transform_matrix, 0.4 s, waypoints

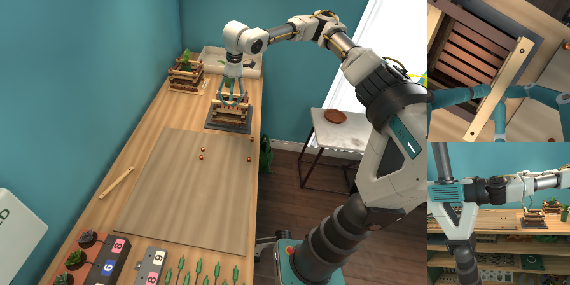R 459 -422 134, 0 -5 -100, 7 100 -5, 16, tips 0 -17 199, 11 8 198, -10 8 199. Base. Camera 461 407 721, 5 -70 -71, -99 -10 3
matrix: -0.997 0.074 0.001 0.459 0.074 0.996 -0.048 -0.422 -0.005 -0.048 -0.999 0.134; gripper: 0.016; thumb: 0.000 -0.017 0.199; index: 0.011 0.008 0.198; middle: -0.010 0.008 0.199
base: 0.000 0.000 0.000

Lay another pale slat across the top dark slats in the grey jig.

matrix: -0.997 0.074 0.001 0.458 0.074 0.996 -0.048 -0.421 -0.004 -0.047 -0.999 0.118; gripper: 0.002; thumb: 0.000 -0.011 0.198; index: 0.009 0.004 0.197; middle: -0.008 0.004 0.197
